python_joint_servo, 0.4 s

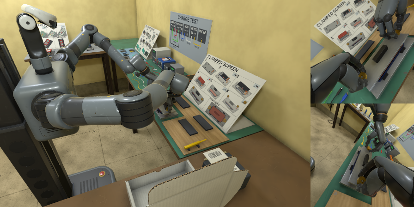R joints 92 61 -87 100 122 -50 -37, 575 -62 855, 0 -4 -100, 12 99 -4, 19, tips 14 26 123, 25 60 125, 6 63 124, -13 40 60. L joints 105 76 -113 125 61 -40 68, 573 135 855, -1 1 -100, -95 32 1, 19, tips 17 -29 123, 25 -63 125, 6 -65 124, -13 -40 61. Torso joints 503. Base. Camera 228 -766 1398, 30 78 -55, 93 -36 0
right.servo_j([1.599, 1.068, -1.512, 1.743, 2.125, -0.870, -0.637])
right.gripper.move(0.019)
right.move_thumb(0.014, 0.026, 0.123)
right.move_index(0.025, 0.060, 0.125)
right.move_middle(0.006, 0.063, 0.124)
right.move_ring(-0.013, 0.040, 0.060)
left.servo_j([1.835, 1.327, -1.971, 2.180, 1.058, -0.706, 1.180])
left.gripper.move(0.019)
left.move_thumb(0.017, -0.029, 0.123)
left.move_index(0.025, -0.063, 0.125)
left.move_middle(0.006, -0.065, 0.124)
left.move_ring(-0.013, -0.040, 0.061)
torso.move(0.503)
base.move(0.000, 0.000, 0.000)

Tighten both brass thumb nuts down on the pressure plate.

right.servo_j([1.851, 1.142, -1.891, 2.011, 1.583, -0.531, 0.363])
right.gripper.move(0.004)
right.move_thumb(0.022, 0.064, 0.106)
right.move_index(0.023, 0.038, 0.116)
right.move_middle(0.006, 0.043, 0.115)
right.move_ring(-0.013, 0.041, 0.057)
left.servo_j([1.862, 1.327, -1.936, 2.037, 1.761, -0.520, 0.115])
left.gripper.move(0.004)
left.move_thumb(0.021, -0.064, 0.107)
left.move_index(0.023, -0.045, 0.118)
left.move_middle(0.006, -0.048, 0.116)
left.move_ring(-0.013, -0.041, 0.058)
torso.move(0.501)
